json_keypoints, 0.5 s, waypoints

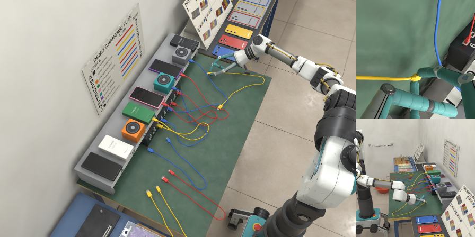R 596 -564 31, 71 46 -54, 45 30 84, 38, tips 0 53 154, 10 4 200, -11 4 200. Base. Camera 223 572 1385, 25 -49 -83, -90 -44 -1
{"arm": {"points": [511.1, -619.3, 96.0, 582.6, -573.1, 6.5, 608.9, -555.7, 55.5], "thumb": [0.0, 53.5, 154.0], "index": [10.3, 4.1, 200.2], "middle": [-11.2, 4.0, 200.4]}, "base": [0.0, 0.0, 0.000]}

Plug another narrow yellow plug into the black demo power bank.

{"arm": {"points": [450.2, -605.9, 112.3, 490.1, -525.8, 29.4, 500.4, -504.8, 66.1], "index": [4.3, 2.7, 198.3], "middle": [-4.5, 3.6, 198.4]}, "base": [0.1, -0.1, 0.000]}
